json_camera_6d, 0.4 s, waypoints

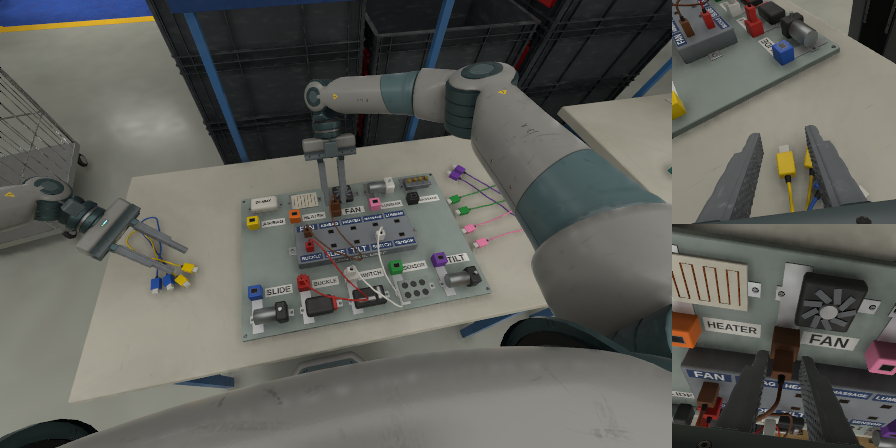R -2 -67 744, 11 91 41, 98 -16 10, 33. L -382 83 645, 75 52 41, -27 81 -52, 45. Base. Head -11 57. Camera 644, 0 -54 -84
{"right": {"position": [-0.002, -0.067, 0.744], "rotation": [-0.154, -0.393, 0.906, 0.982, -0.161, 0.097], "gripper": 0.033}, "left": {"position": [-0.382, 0.083, 0.645], "rotation": [0.596, -0.281, -0.752, -0.275, 0.809, -0.520], "gripper": 0.045}, "base": [0.000, 0.000, 0.000], "head": [-0.191, 0.999]}

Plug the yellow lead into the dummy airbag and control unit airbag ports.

{"right": {"position": [-0.004, -0.080, 0.736], "rotation": [-0.154, -0.389, 0.908, 0.982, -0.162, 0.097], "gripper": 0.033}, "left": {"position": [-0.385, 0.084, 0.648], "rotation": [0.649, -0.246, -0.720, -0.274, 0.807, -0.522], "gripper": 0.018}, "base": [0.000, 0.000, 0.000], "head": [-0.190, 0.998]}
